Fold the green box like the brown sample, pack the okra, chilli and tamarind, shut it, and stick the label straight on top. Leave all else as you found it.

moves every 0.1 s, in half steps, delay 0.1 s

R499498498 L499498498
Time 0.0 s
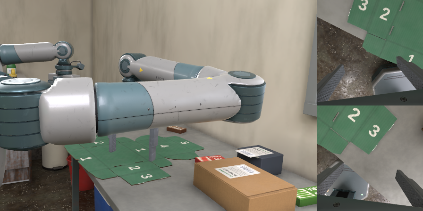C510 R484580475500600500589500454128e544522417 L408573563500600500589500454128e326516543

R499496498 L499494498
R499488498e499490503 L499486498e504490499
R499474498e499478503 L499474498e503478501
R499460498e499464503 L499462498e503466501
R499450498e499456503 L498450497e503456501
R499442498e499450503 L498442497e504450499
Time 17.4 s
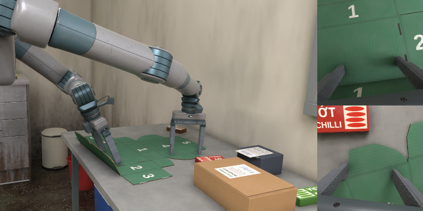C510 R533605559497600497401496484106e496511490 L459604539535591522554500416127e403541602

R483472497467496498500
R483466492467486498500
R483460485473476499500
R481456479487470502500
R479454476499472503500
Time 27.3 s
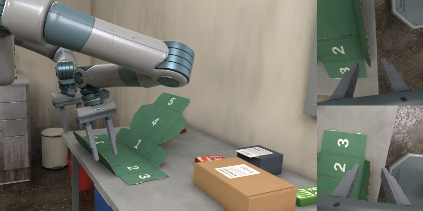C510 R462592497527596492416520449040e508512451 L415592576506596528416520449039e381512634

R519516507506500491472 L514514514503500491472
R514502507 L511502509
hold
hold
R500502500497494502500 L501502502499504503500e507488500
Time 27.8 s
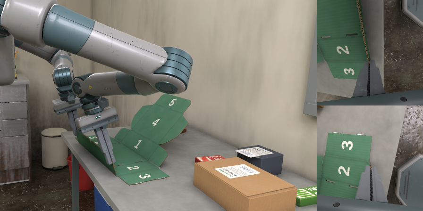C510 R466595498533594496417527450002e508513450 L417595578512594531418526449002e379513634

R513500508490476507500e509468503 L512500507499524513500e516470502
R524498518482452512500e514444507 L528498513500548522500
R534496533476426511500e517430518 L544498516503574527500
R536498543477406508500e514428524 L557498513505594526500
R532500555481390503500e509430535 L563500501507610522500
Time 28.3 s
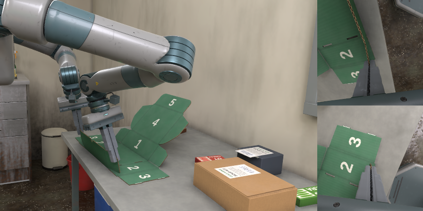C510 R471594502529595495437515424002e511501453 L423594581509596528403516479002e384502635

R523502564482382502500 L565502490508618516500
R508502569486378500500 L563502475509624513500
R493502569488376496500e497444550 L556504462509626511500
R478502568489374495500e495442554 L549504451510628508500
R467504563491374494500e490454553 L538504441509626506500
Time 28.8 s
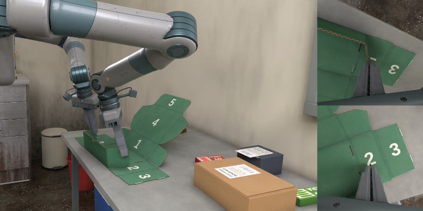C510 R475593517528596509525502403002e511486463 L439593577521596520426502567002e395488632

R455504554491376494500e492474534 L524504436508622504500e550446474
R448504544491382494500e494480531 L513506433508618504500e549452472
R445506532492388496500e496500512 L500506435508614504500e528478484
R441506523492394496500e501524494 L490506439509608506500e498516501
R444506513492404496500e504542478 L482506447508598504500e483534511
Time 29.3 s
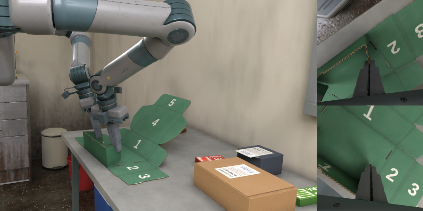C510 R465594528515596524593495463002e510482468 L444594563528596502510495599002e402481627

R448506506492416496500e503536483 L478506457506584506500e481542511
R467506501495444496500e501520494 L483506471505556504500e489528505
Le495516503
R494504499497492499500 L495504496501508502500
hold
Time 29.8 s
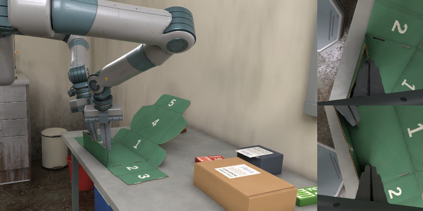C510 R457594529505596526599492510002e511487465 L441594556525596492555492583002e399486629

hold
R516502499502532499500 L506502516501468497500
R534500497506568498500 L511500534498432494500
R549496487512600497500 L510496551497400488500
R554492473518616495500 L501494559495386482500
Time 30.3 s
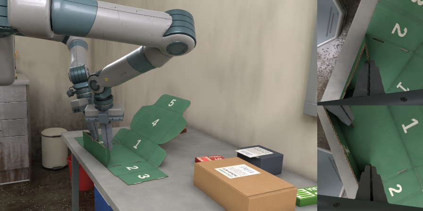C510 R461594529511596526599493485002e511493461 L443594560528596498532493594002e394492631

R551490461524622493500 L487492564495378474500
R543490449529622493514 L476490562493378471514
R532492447530608494500e484580465 L467492551493392471500
R521492452525588498532 L468490538492410477520
R510480464512562507500 L474480522490438492500
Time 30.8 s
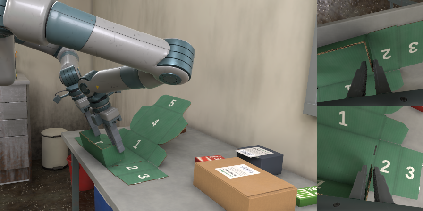C510 R471592520537590522549502413031e509511451 L439592573537590523445501584030e383510633

R503466476498540518506 L482466512485460510506
R504448485491532533500 L489448512475468524500
R514434488488536544504 L495434518465464531504
R537434487498552554500 L506434537453448527500
R560446486507568560500 L517446558445432522500
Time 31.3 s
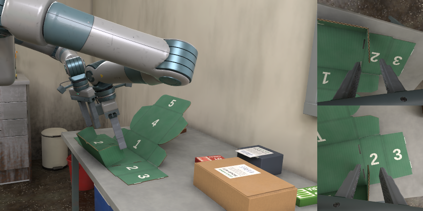C510 R474582515523597508515505401046e511503442 L436582578518597516419505558046e377501638

R579468485511580563500 L527468576441420520500
R592484489510586561506 L535484585441416520505
R599504501501586559500 L546504587446414527500
R604520515493582558505 L560518585452416532506
R594532529487570552500 L568532570460428537500
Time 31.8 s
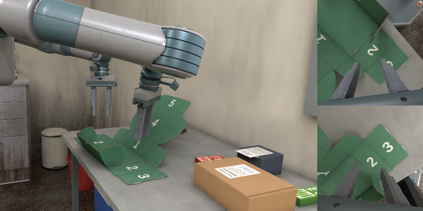C510 R494577513480597512449500414057e510502421 L444577596501597477400500495057e365500642

R581538535482558546500 L569538557468442536500
R571540534481550539503 L564542546476452536503
R563538533479542533500 L558538540480458535500e606528450
R555534528480536528500 L551534533483464533500
R535522520486522519500 L535522520490478521500
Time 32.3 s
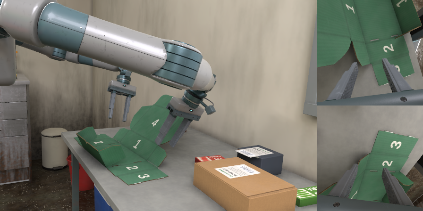C510 R512586521452587513424466445060e510509438 L459586609490587452416466457060e385507633

L514512507498490511500
R500502500497502499500
R496498498
hold
R497502499500500500500 L497502499
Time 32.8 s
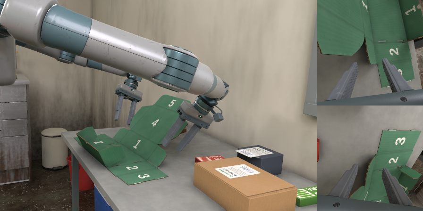C510 R516588523448585512422459452060e509510442 L463588611487585448422459453060e390509630

R489518505500498500500 L494516492
R475534509501496502494 L489534481497502499494
R465544509499496506500 L484544472495502503500
R462544504496498508468 L483544468493502507474
R464528497496500508500 L480528470496500508500
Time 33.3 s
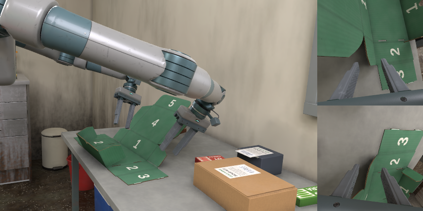C510 R512594525446584511424457451039e508515445 L461594607486583447422457454039e390513628

R468508492498500504472 L478508474498500504472
R477496491 L480496485
hold
hold
R497502499499502498500 L498502497502498499500
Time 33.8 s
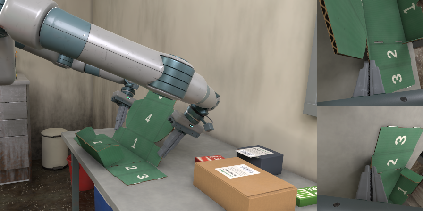C510 R507596524444582510425455452002e507516444 L457596604483582446423455455002e388514629

R489500495495516489500 L490500492512484499500
R478494488492532477500 L480494485524468496500e436474541
R466490485489546469500e509466417 L470490477533454495500
R457490486485556467500 L466490467538444499500
R453492488481560467500 L468492463537438502500
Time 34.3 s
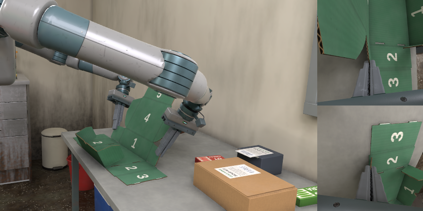C510 R503594522458590516411464471002e509511430 L454594601496590456434464434002e374508637

R451496492478564471500 L471496460535436505500
R451500499479566476500e502494499 L475500456531434506500
R449502503480568477500e501510519 L479504454529434507500e502512496
R448506508481570479500 L484506451527430508500e511552483
R447510514481576482500 L489510447524424510500e526574471
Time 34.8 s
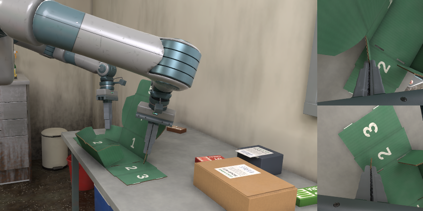C510 R492592520489598516404485525002e509508428 L448592592509598483479485403002e368507639

R448512520481582486500 L495512446521418510500e543570464
R451512531478592496500 L505514443514408517500e569554456
R454512543476604507500 L518512440507396524500e588546448
R464510553477612513500 L531512443499386527500e590542444
R472512559481614515500 L540512449496384522500e578542443
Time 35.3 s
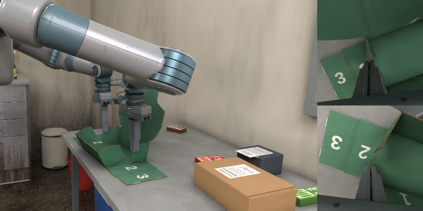C510 R481592526501600502446499584002e508515449 L448592579502600500550499413002e383519630

R483512562487612516500 L547514459492386517500e557538452
R492512560491610516500 L549514469490390514500
R503512555496602512500 L550512481489398509500
R511510548499592510500 L547512490492406506500
R512508533503566508500 L535510498494432502500
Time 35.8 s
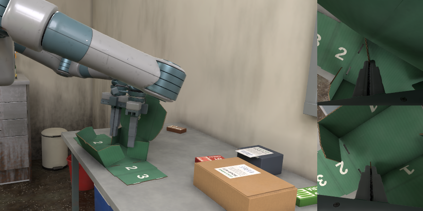C510 R479594540490599495526508596002e503522461 L460593571491599492598507480002e394526620

R507506514503538505500 L517506503497462499500
R502504503
L498504504
hold
hold
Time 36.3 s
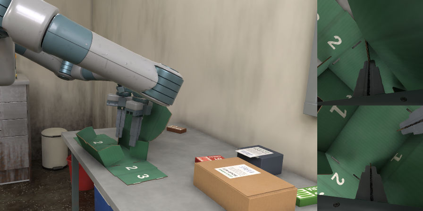C510 R480594543487599497547508588002e502523461 L463594570492599490600508502002e395527619

R496500483502476499500 L484502508501524497500
R491498465502438496500 L465500512502560496500
R493496447504406499500 L450496522498594497500e480472528
R501492437503390508500 L442492529491610501500e478464532
R512488439502388518500e522458471 L449488539482612505500e487442535
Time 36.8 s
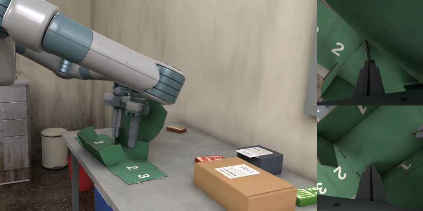C510 R479594537489599496508505600002e505520456 L457594573491599492592505462002e390524624

R523486441502392525500e520458477 L459486547477608508500e496442529
R532486454499408534514 L477484549471592514514e513456513
R538484474493430543500 L498482547463568524500e540474488
R542480491487448552500 L515478543458550535500e566488463
R542470501491462544520 L518470538463538527520
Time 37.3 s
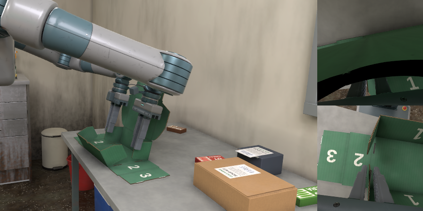C510 R485591527469594483440495579016e507514457 L451591583471594481544495410016e394515625

R532460500503474519500 L513462527480526506500
R517448493515484490509 L502448518499516481509
R503436483525496469500 L487434509516506463500
R498440461527510458510 L463440513523494456510
R499464426526526456500 L432466528524482457500
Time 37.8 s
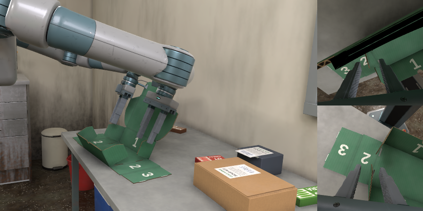C510 R491580526469594484428488569055e510507449 L453580588473594480528488405055e388509631

R501496401520538462508 L407496545520474462509
R504522387517544472500 L396522553516472470500
R505544393514542481506 L404544550510476476504
R508572411511532488500 L424570544506482484500e386516516
R508586437507520493500 L447586536503488491500
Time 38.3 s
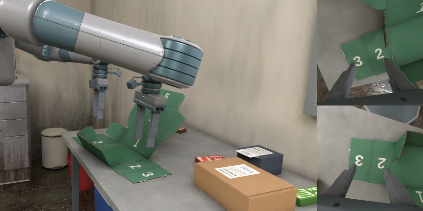C510 R492583504493600505449493586069e507508415 L433583599501600492543492410068e353509642

R509584463 L469584526
R508564480 L484564516
R503534491 L493534507
L497510502502500499503
L497500499
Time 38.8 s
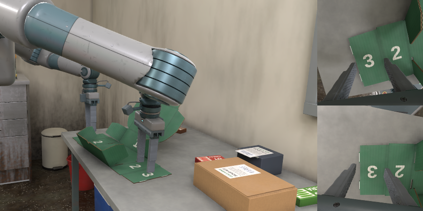C510 R494598497496600507454492588069e504513409 L427598603504600493546492412068e348513641

hold
R500498500
hold
hold
hold
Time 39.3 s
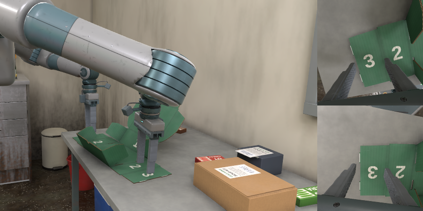C510 R494598497496600507454492588069e504513409 L427598603505600493546492412071e347513641

hold
R512524514500494500500 L491522501500494500500
R524546525500490500500 L486546504500490500500
R521552524 L486552504
R511536512499496498500 L494538502500496500500
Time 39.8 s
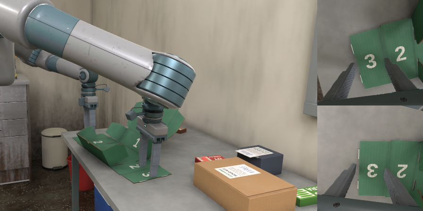C510 R497604501495600507450492586069e504516414 L425604604504600493550492414071e346516640

R497518507 L501518494500498500500
R491506508 L504508488
R487506513 L508508483
R483504518501498504500 L512504478499500496500
R485490517493496522500e511492538 L513492477506496479500
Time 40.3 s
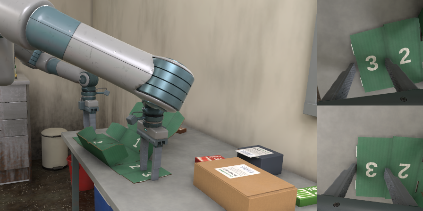C510 R497606502497600504450495586070e504518417 L426606603504600496551495414072e348518640

R484474513484490537500 L511476481514492464500
R483462514486480533500 L514462481514482467497
R477456516495472518500 L517456482506476479500
R475458517503478505500 L520458477496480493500
R476462521509490499500 L520462472491492501500e528488503
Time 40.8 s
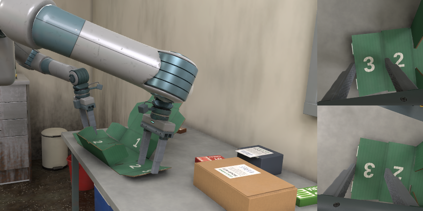C510 R495599503482598492439495579072e508514426 L428599603518598508562495421072e344518640

R475464527512498497500 L523462466488502503500
R473466532514504493500 L524466460486506507500
R471472536514504493500 L526472456484506508500
R474476537513506491500 L524476460487506509500
R475482534512506492500 L522482461488506508500
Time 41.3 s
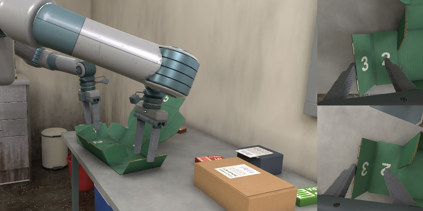C510 R491592510489599500440494580070e508512426 L432592596511599500560494420070e353516640

R475488534512506492500 L520488462490508507500
R477496530509506492500 L518496466491508508500
R481506525507506493477 L514504471494506509476
R493524507500504493500 L505522489500504507500
R505542489496502493463 L491542508506502506460
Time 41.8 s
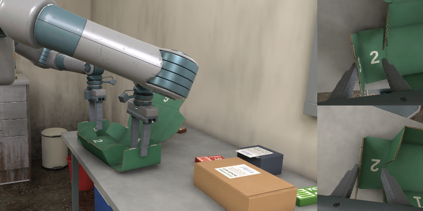C510 R487592515496600505443493582047e508514430 L436592590504600495557494418046e361517638

R515554473491500494500 L480556523509500506500
R519556468491500494494 L476556528509500506493
R515544473 L482542524
R509530484499500498487 L489532512501500502487
R503510493500500500500 L496512505
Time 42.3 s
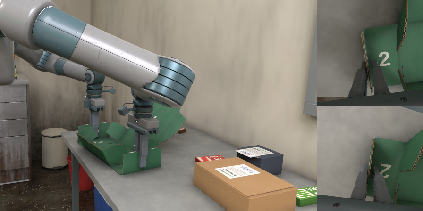C510 R491602510500600500444500583002e506518428 L432602595499600500557501418002e360520637

R498506501
hold
hold
R497494502e505492504 L501494494e504494502
R497480502 L503482493e505490504
R494466506 L503468491e508484504
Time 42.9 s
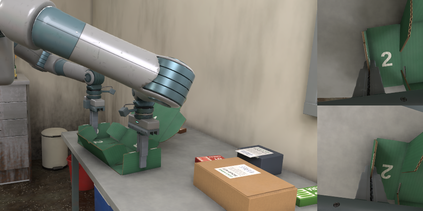C510 R491602510500600499444500583002e507517429 L432602595499600500557501418002e360519637

R489454509 L506454487
R485448517 L510448479
R481444525 L515444473
R475446534 L523446463
R470450542 L530450456
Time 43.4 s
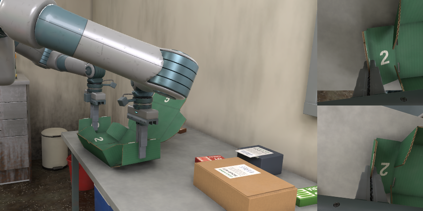C510 R489591512501600498444502583002e509512433 L434592593499600501557502418002e364515638

R464458551 L535458448
R460468556 L538468441
R460480558 L539480440
R460492556 L538492441
R472500538 L525502459
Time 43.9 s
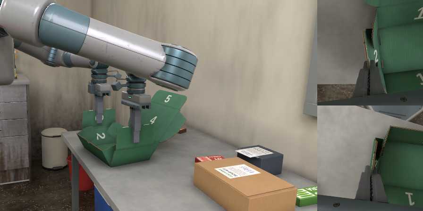C510 R482582523501600499444502583002e509510445 L441582582499600501557502418002e377514634

hold
L503510493
hold
R497508499
hold
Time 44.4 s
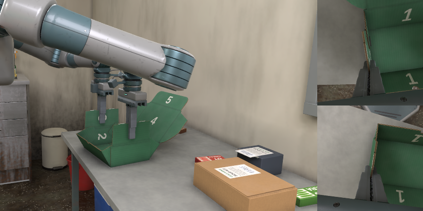C510 R479582527500600500443500582002e509511448 L443581578500600500557500418002e379515633

R503510491 L493512507
R517514472 L479514526e470496513
R529520454500500500510 L468522543500500500510e451494521
R534530446500500500507 L462532552500500500507
R533524449500500500532 L465528548500500500540
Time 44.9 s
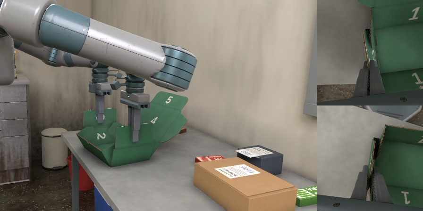C510 R483585520500600500443500582009e509512440 L439585585499600500557500418008e372514636

R529494454 L468496546499500498536
R524462460500494500500 L473470535
R518432469500484500500e512450468 L478456522
R512418482503462501517 L483448514
R503424498508430502500 L484438513
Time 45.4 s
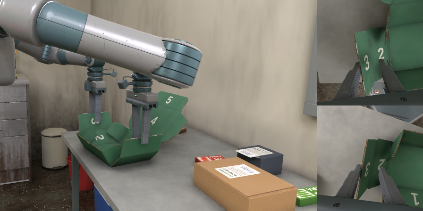C510 R489576512500600501435499576061e511504430 L433579592500600499556499417044e363510640

R494440516514404503519 L476438518503500501492
R486464529517392503500 L466446528
R480482538520388501521 L452462537502500499489
R477492542522388497500e502494506 L446480546502500496500
R476502543524388493520 L446504546502500496495
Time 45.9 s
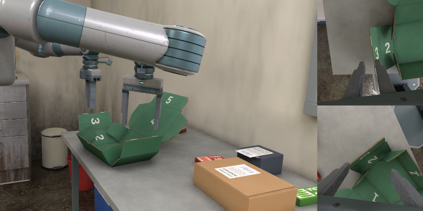C510 R486568519494599512400493503101e512499429 L425569599502600501556500417025e352503644

R477516542528390491500 L455530540502500496500
R482536534523406492500 L467544529502500496500
R489558519516440494500 L481548515
R496560508508472497500 L492536506503500498500
R497540499 L497520499
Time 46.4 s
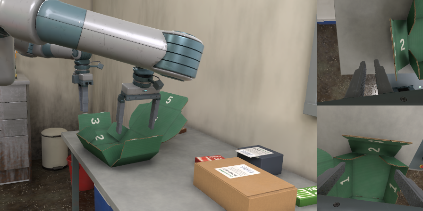C510 R483577526488597521417502444121e511505429 L419577606504600502556500417020e341505644

hold
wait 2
R499498498
hold
hold
R501498497 L502498499
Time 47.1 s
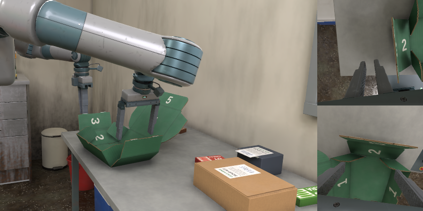C510 R483579526488597521417502444121e510506429 L419578606504600503556500417020e341505644

hold
hold
hold
R500514500 L507520488504500495500e509508499
R500530500 L514544481506500491500
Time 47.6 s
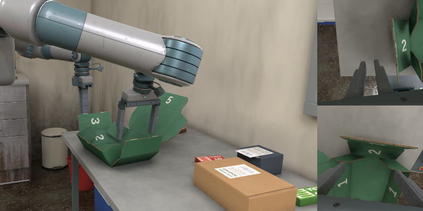C510 R483579526488597521417502444121e510506429 L419579606505600504557500418020e341506644

R500534500 L518560473
R500526500 L520558469502500496500
R499516498 L525544462
R496512498 L532530450
R496512498 L537516444
